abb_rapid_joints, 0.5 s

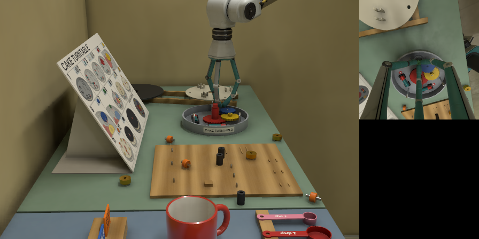R joints 99 104 -117 124 77 -76 -84, 314 -552 46, 0 0 -100, -27 96 0, 8, tips 0 -13 199, 10 5 199, -7 3 199. Torso joints 409. Base. Camera 910 558 459, -36 -87 -35, -92 38 -1
MoveAbsJ [98.8,104.4,-116.6,124.0,77.4,-75.7,-84.2], vmax, fine, tool0;
g_MoveTo 8.3;
Set_thumb [0.0,-12.6,199.0];
Set_index [10.1,5.5,199.2];
Set_middle [-6.7,3.4,199.4];
Set_torso [409.4];
Set_base [0.0,0.0,0.0];

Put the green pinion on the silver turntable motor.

MoveAbsJ [98.2,103.9,-117.3,123.5,77.0,-74.4,-84.0], vmax, fine, tool0;
g_MoveTo 0.0;
Set_thumb [0.0,-8.1,197.5];
Set_index [4.3,1.8,197.1];
Set_middle [-1.1,-0.8,197.4];
Set_base [0.1,-0.2,0.0];
